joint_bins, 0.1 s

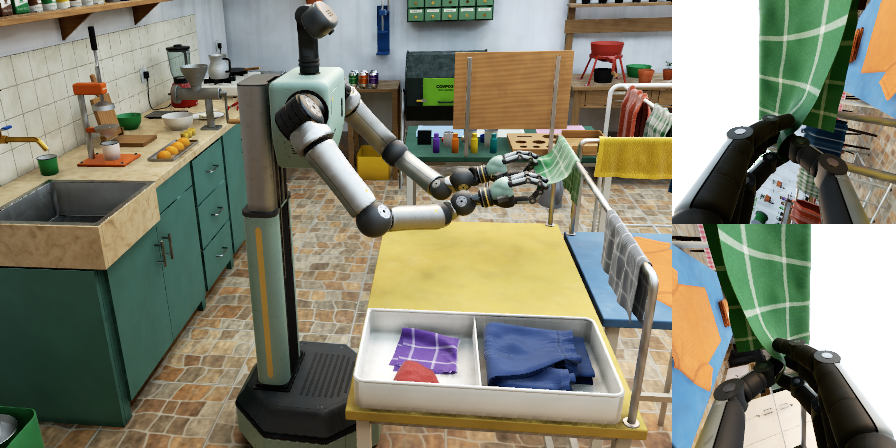R joints 39 20 -69 80 59 -16 30, 755 -102 253, 96 0 29, -29 0 96, 0, tips 0 -9 145, 23 -3 144, 0 7 149, -23 -4 145. L joints 37 23 -67 83 58 -15 29, 750 128 253, 96 1 29, 29 1 -96, 0, tips 0 5 146, 23 2 145, 0 -11 149, -23 3 145. Torso joints 754. Base. Camera 520 -1960 869, -19 91 -37, 98 19 -4

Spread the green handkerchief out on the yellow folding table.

128 131 130 140 127 119 122 0 128 128 128 128 128 128 128 128 128 128 128 128 128 131 130 139 127 119 123 0 128 128 128 128 128 128 128 128 128 128 128 128 128 128 128 128
